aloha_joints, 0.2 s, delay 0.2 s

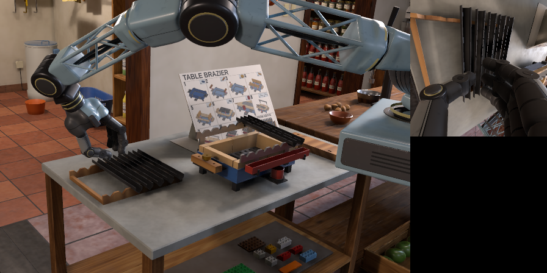R joints -41 74 -40 58 11 77 122, 820 204 114, -15 -55 -82, -23 -79 57, 8, tips 0 -17 176, 30 15 178, 0 15 178, -30 15 178. Torso joints 629. Base. Camera -57 1109 599, 50 -80 -33, -84 -54 5
[-0.720, 1.290, -0.693, 1.011, 0.188, 1.337, 2.127, 0.05, 0.000, -0.017, 0.176, 0.030, 0.015, 0.178, 0.000, 0.015, 0.178, -0.030, 0.015, 0.178, 0.629, 0.000, 0.000, 0.000]

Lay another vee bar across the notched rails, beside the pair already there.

[-0.707, 1.350, -0.678, 0.980, 0.200, 1.309, 2.147, 0.06, 0.000, -0.017, 0.176, 0.030, 0.014, 0.178, 0.000, 0.014, 0.177, -0.030, 0.015, 0.178, 0.630, 0.000, 0.000, 0.000]
